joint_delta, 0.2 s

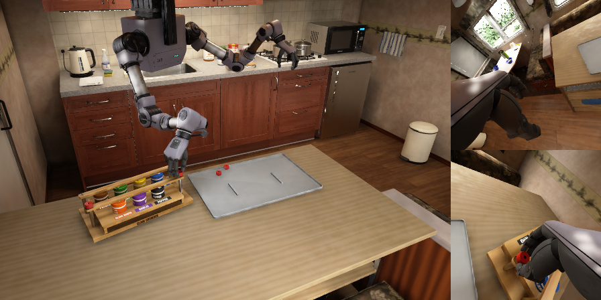R joints 24 8 81 -30 -97 73, 528 -432 965, -1 -1 -100, 14 -99 1, 24, tips 16 27 124, 22 67 125, 5 66 125, -12 42 56, -28 40 51. L joints 34 44 109 45 -101 14, 539 460 1214, 0 0 -100, -100 -1 0, 66, tips 15 -6 125, 24 -88 125, 5 -87 126, -11 -40 66, -27 -38 59. Torso joints 789. Base. Camera 1322 -1231 1673, -51 72 -48, 81 58 1

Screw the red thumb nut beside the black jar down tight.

R426547615625603280504t500499499i500502500m500502500r500500500l500500500 L500499500499499500500t500500500i500499500m500500499r500500499l500500500 B500500500
